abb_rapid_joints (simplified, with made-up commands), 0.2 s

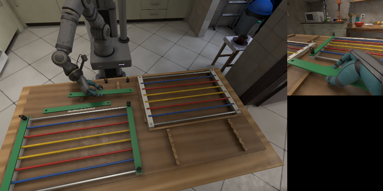R joints 29 20 7 103 69 51 -48, 542 -15 52, 4 73 -68, 100 -4 1, 10, tips 13 22 104, 13 55 105, 5 35 57. Torso joints 357. Base. Camera 971 75 612, -56 16 -82, 19 98 6
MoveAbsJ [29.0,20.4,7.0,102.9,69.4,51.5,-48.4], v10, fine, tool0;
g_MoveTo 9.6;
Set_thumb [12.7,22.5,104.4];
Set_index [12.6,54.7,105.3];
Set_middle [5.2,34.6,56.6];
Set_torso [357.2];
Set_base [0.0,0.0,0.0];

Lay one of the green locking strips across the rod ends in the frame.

MoveAbsJ [26.7,12.6,7.4,108.1,71.5,43.5,-41.5], v200, fine, tool0;
g_MoveTo 0.0;
Set_thumb [13.7,30.6,102.5];
Set_index [13.6,46.7,103.0];
Set_middle [5.1,34.6,56.8];
Set_base [0.0,0.1,0.0];
